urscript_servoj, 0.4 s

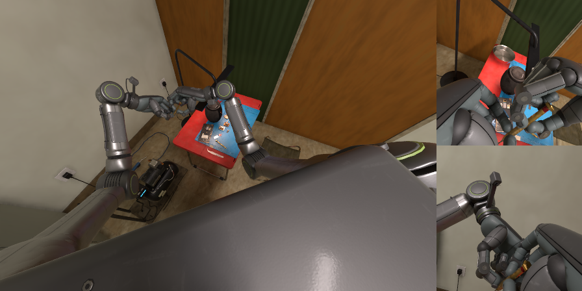R joints 28 2 102 60 -77 -14, 631 1 321, -4 68 -73, 66 57 49, 0, tips 21 44 127, 23 65 130, 8 54 74, -12 51 67, -26 50 60. L joints 39 3 90 51 -103 35, 625 10 299, -54 -60 -59, -84 38 38, 0, tips 21 -42 128, 22 -65 130, 8 -53 75, -12 -51 67, -26 -50 61. Torso joints 531. Camera 120 -23 804, 49 -18 -85, -33 -94 0
servoj([0.4814, 0.0358, 1.7775, 1.0558, -1.3400, -0.2388]) # right
rq_move(255) # right
set_thumb([0.021, 0.044, 0.127]) # right
set_index([0.023, 0.065, 0.130]) # right
set_middle([0.008, 0.054, 0.074]) # right
set_ring([-0.012, 0.051, 0.067]) # right
set_little([-0.026, 0.050, 0.060]) # right
servoj([0.6738, 0.0539, 1.5693, 0.8870, -1.7979, 0.6032]) # left
rq_move(255) # left
set_thumb([0.021, -0.042, 0.128]) # left
set_index([0.022, -0.065, 0.130]) # left
set_middle([0.008, -0.053, 0.075]) # left
set_ring([-0.012, -0.051, 0.067]) # left
set_little([-0.026, -0.050, 0.061]) # left
set_torso([0.531])

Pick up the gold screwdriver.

servoj([0.4823, 0.0367, 1.7778, 1.0565, -1.3405, -0.2377]) # right
set_thumb([0.022, 0.052, 0.123]) # right
set_index([0.024, 0.056, 0.124]) # right
set_middle([0.008, 0.053, 0.075]) # right
rq_move(234) # left
set_thumb([0.021, -0.033, 0.127]) # left
set_index([0.021, -0.074, 0.129]) # left
set_middle([0.008, -0.052, 0.080]) # left
set_ring([-0.012, -0.049, 0.070]) # left
set_little([-0.026, -0.048, 0.065]) # left
